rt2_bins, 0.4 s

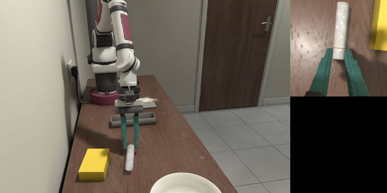R 62 -450 30, -4 -33 -94, -99 15 -2, 22. Camera 15 -1018 420, 15 91 -38, 99 -17 -1

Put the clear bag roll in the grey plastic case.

0 140 160 175 128 104 54 204
